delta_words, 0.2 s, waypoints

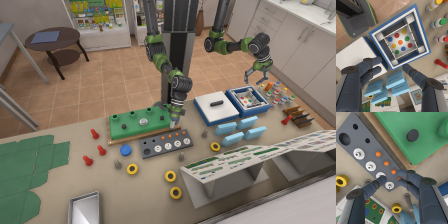R 58 690 473, 0 100 0, 29 0 96, 23, tips 0 -20 145, 12 20 146, -12 20 146. L 532 597 734, 0 100 0, 96 0 -28, 44, tips 0 31 145, 12 -30 147, -12 -30 147. Base. Camera 814, 3 78 63, 100 -4 0

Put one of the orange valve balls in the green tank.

R right 22 down 13 near 6 ccw 2 open 4t500497501i500502501m500501501 L right 0 open 1t500500500i500500500m500500500 B500500500
